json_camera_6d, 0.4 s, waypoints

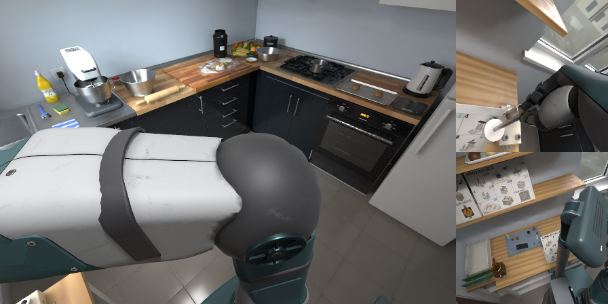R -436 256 228, 0 75 67, -98 13 -14, 0, tips 15 39 125, 21 55 126, 4 53 126. Base. Head -36 42. Camera 805, 0 -75 -67
{"arm": {"position": [-0.436, 0.256, 0.228], "rotation": [0.194, 0.654, -0.731, -0.981, 0.130, -0.143], "gripper": 0.000, "thumb": [0.015, 0.039, 0.125], "index": [0.021, 0.055, 0.126], "middle": [0.004, 0.053, 0.126]}, "base": [0.000, 0.000, 0.000], "head": [-0.623, 0.729]}

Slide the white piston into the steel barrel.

{"arm": {"position": [-0.436, 0.257, 0.227], "rotation": [0.195, 0.653, -0.732, -0.981, 0.130, -0.144], "gripper": 0.000, "thumb": [0.017, 0.050, 0.121], "index": [0.020, 0.048, 0.123], "middle": [0.004, 0.051, 0.124]}, "base": [-0.001, 0.000, -0.040], "head": [-0.623, 0.729]}
